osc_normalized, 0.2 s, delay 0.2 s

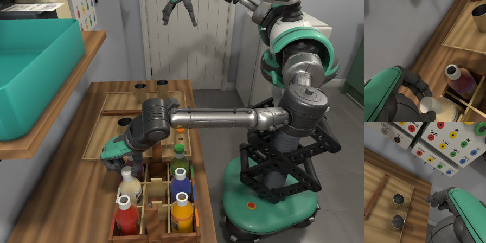R 483 -4 371, 0 0 -100, 100 0 0, 96, tips 15 -12 123, 21 106 124, 4 106 125, -13 107 122, -28 104 102. L 510 609 172, 0 1 -100, -96 28 0, 20, tips 14 -30 124, 23 -64 125, 6 -65 125, -10 -43 56, -22 -42 51. Base. Camera 299 1026 641, 14 -80 -58, -99 -17 0

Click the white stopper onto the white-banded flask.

[0.000, 0.000, 0.000, 0.000, 0.000, 0.000, -1.00, 0.000, 0.000, 0.000, 0.000, 0.000, 0.000, 0.000, 0.000, 0.000, 0.000, 0.000, 0.000, 0.000, 0.000, 0.000, 0.000, 0.000, 0.000, 0.000, 0.000, 0.000, 0.47, 0.000, 0.016, 0.001, -0.004, -0.013, 0.001, 0.000, -0.012, 0.001, 0.000, 0.000, 0.000, 0.000, 0.000, 0.000, 0.000, 0.000, 0.000]
